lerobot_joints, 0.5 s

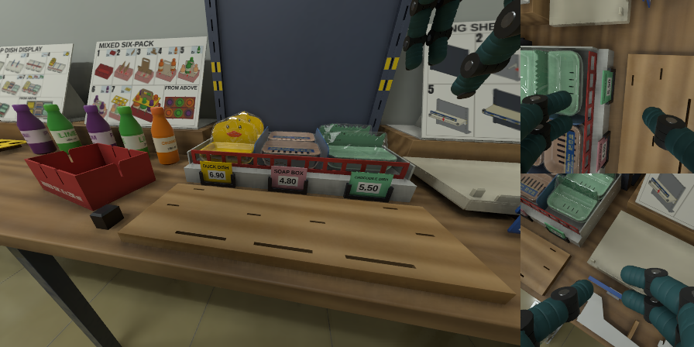R joints 8 96 44 113 -70 83 -92, 433 -370 291, 46 32 -83, 57 -82 0, 23, tips 0 -20 145, 12 19 146, -12 20 146. L joints 115 25 -63 104 -107 93 -78, 436 -126 198, 39 -19 -90, -92 -4 -39, 60, tips 0 39 146, 12 -38 147, -12 -38 147. Torso joints 430. Base. Head 11 26. Camera 193 18 174, 88 18 -44, 20 -98 0
{"right_j1.pos": 8.0, "right_j2.pos": 95.6, "right_j3.pos": 44.4, "right_j4.pos": 113.0, "right_j5.pos": -70.1, "right_j6.pos": 82.6, "right_j7.pos": -92.4, "right_grip.pos": 18, "right_thumb_x.pos": 0.0, "right_thumb_y.pos": -20.4, "right_thumb_z.pos": 144.9, "right_index_x.pos": 11.5, "right_index_y.pos": 19.5, "right_index_z.pos": 146.4, "right_middle_x.pos": -11.5, "right_middle_y.pos": 19.7, "right_middle_z.pos": 146.3, "left_j1.pos": 114.5, "left_j2.pos": 25.3, "left_j3.pos": -63.5, "left_j4.pos": 104.0, "left_j5.pos": -107.0, "left_j6.pos": 93.3, "left_j7.pos": -78.1, "left_grip.pos": 47, "left_thumb_x.pos": 0.0, "left_thumb_y.pos": 38.9, "left_thumb_z.pos": 145.5, "left_index_x.pos": 11.5, "left_index_y.pos": -37.8, "left_index_z.pos": 146.6, "left_middle_x.pos": -11.5, "left_middle_y.pos": -37.6, "left_middle_z.pos": 146.7, "t1.pos": 429.5, "forward.pos": 0.0, "left.pos": 0.0, "turn_left.pos": 0.0, "pan.pos": 11.5, "tilt.pos": 26.1}

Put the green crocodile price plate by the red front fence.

{"right_j1.pos": 8.0, "right_j2.pos": 95.6, "right_j3.pos": 44.5, "right_j4.pos": 113.0, "right_j5.pos": -70.1, "right_j6.pos": 82.7, "right_j7.pos": -92.4, "right_grip.pos": 19, "right_thumb_x.pos": 0.0, "right_thumb_y.pos": -21.0, "right_thumb_z.pos": 144.8, "right_index_x.pos": 11.5, "right_index_y.pos": 20.0, "right_index_z.pos": 146.4, "right_middle_x.pos": -11.5, "right_middle_y.pos": 19.8, "right_middle_z.pos": 146.3, "left_j1.pos": 117.4, "left_j2.pos": 25.0, "left_j3.pos": -61.1, "left_j4.pos": 104.6, "left_j5.pos": -103.6, "left_j6.pos": 96.0, "left_j7.pos": -76.6, "left_grip.pos": 48, "left_thumb_x.pos": 0.0, "left_thumb_y.pos": 39.6, "left_thumb_z.pos": 145.4, "left_index_x.pos": 11.5, "left_index_y.pos": -38.4, "left_index_z.pos": 146.6, "left_middle_x.pos": -11.5, "left_middle_y.pos": -38.2, "left_middle_z.pos": 146.7, "t1.pos": 429.5, "forward.pos": 0.1, "left.pos": 0.0, "turn_left.pos": 0.0, "pan.pos": 11.4, "tilt.pos": 26.1}
